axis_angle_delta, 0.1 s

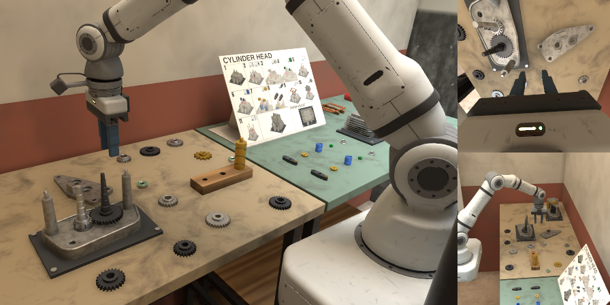R 567 336 145, 0 0 -100, 100 4 0, 34. Base. Camera -183 575 496, 73 -54 -42, -58 -81 6

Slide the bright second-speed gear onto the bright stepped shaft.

position: 4.6 -2.3 -1.8; rotation: 0.01 -0.19 -0.98 0.4
